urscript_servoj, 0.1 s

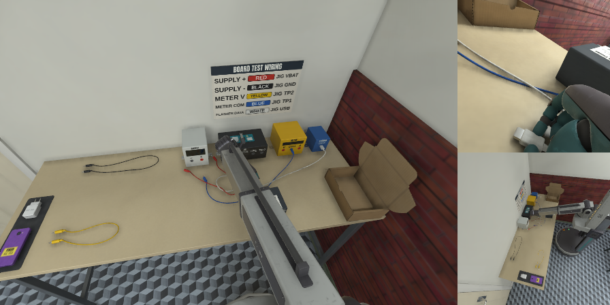R joints -16 75 250 -30 -104 163, 693 55 -5, 21 -27 -94, -77 -64 0, 0, tips 19 34 103, 19 60 104, 7 32 78, -8 29 70, -17 30 62. Torso joints 688. Base. Head 0 46. Camera 34 172 849, 69 0 -72, 0 -100 0
servoj([-0.2715, 1.3072, 0.250, -0.5314, -1.8066, 2.8484])
rq_move(255)
set_thumb([0.019, 0.034, 0.103])
set_index([0.019, 0.060, 0.104])
set_middle([0.007, 0.032, 0.078])
set_ring([-0.008, 0.029, 0.070])
set_little([-0.017, 0.030, 0.062])
set_torso([0.688])
set_base([0.000, 0.000, 0.0000])
set_head([0.0004, 0.8040])

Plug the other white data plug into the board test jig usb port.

servoj([-0.2711, 1.3059, 0.250, -0.5319, -1.8073, 2.8486])
rq_move(254)
set_thumb([0.018, 0.039, 0.101])
set_index([0.020, 0.053, 0.101])
set_middle([0.007, 0.031, 0.075])
set_ring([-0.008, 0.028, 0.067])
set_little([-0.016, 0.030, 0.061])
set_base([0.000, 0.000, -0.0001])
set_head([-0.0019, 0.8038])
